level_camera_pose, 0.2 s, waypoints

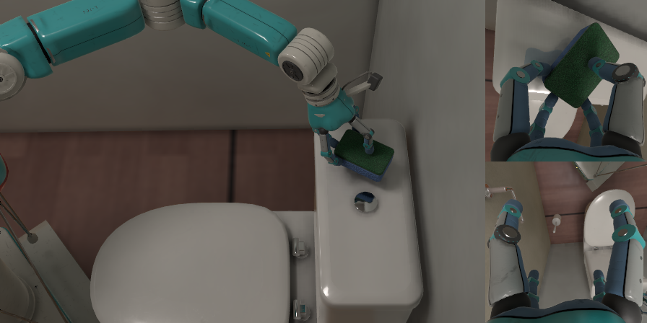R -450 866 287, 0 100 0, 78 0 62, 126, tips 0 -73 123, 72 0 123, 0 72 123, -72 0 123. L 120 1061 675, 34 91 -21, 79 -40 -46, 56, tips 0 45 123, 35 0 124, 0 -25 123, -35 0 124. Camera 1125, -5 85 52, 100 6 0
R387716322500600500578500562126t500500500i500500500m500500500r500500500 L530765419534591479579460454056t500500500i500500500m500500500r500500500

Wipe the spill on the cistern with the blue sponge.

R387717322500600500578500562126 L529770427533592477576460448057i494500499r507500499
